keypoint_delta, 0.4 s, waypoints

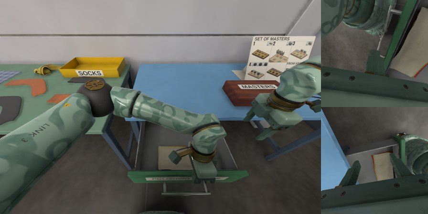R 349 341 223, 0 100 -1, 1 -1 -100, 70. L 122 437 78, 1 94 -35, -1 35 94, 0. Base. Head 0 46. Camera 1249, 0 72 70, 100 0 0

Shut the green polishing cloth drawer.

R500501501500499499500499499 L497524476499505519499508518 B500500500 E499500
